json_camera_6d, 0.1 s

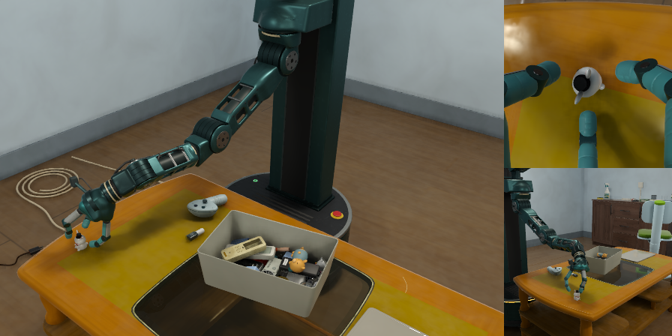R -458 177 1387, -51 71 48, 72 4 70, 57, tips 0 -37 152, 32 19 153, -32 19 152. Camera 905, 2 -87 -50
{"arm": {"position": [-0.458, 0.177, 1.387], "rotation": [-0.471, -0.705, 0.530, 0.717, 0.044, 0.696], "gripper": 0.057, "thumb": [0.000, -0.037, 0.152], "index": [0.032, 0.019, 0.153], "middle": [-0.032, 0.019, 0.152]}}

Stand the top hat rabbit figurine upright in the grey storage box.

{"arm": {"position": [-0.463, 0.190, 1.394], "rotation": [-0.472, -0.704, 0.531, 0.715, 0.046, 0.697], "gripper": 0.058, "thumb": [0.000, -0.037, 0.152], "index": [0.032, 0.018, 0.153], "middle": [-0.032, 0.018, 0.152]}}
